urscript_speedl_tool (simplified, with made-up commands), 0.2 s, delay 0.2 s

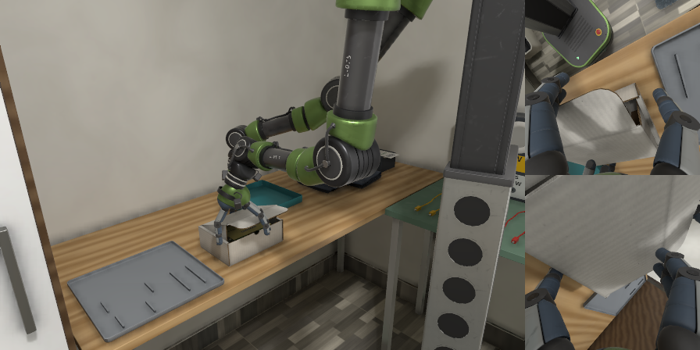R -102 542 1148, 1 77 -64, 28 -61 -74, 126, tips 0 -79 141, 12 67 146, -12 67 147. L -74 542 988, 17 98 -10, -98 15 -14, 122, tips 0 68 146, 12 -67 147, -12 -74 144. Base. Camera 653, -1 35 94, 100 3 0

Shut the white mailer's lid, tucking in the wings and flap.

right: speedl(in_tool([0.001, 0.000, 0.005, 0.06, 0.01, -0.02]), a=5)
right: rq_move(35)
right: set_thumb([0.000, 0.023, 0.006])
right: set_index([0.000, 0.000, 0.000])
right: set_middle([0.000, 0.000, 0.000])
left: speedl(in_tool([-0.053, 0.035, -0.012, -0.12, -0.36, 0.00]), a=5)
left: rq_move(44)
left: set_thumb([0.000, 0.000, 0.000])
left: set_index([0.000, 0.000, 0.000])
left: set_middle([0.000, 0.007, 0.000])
set_base([0.000, 0.000, 0.00])
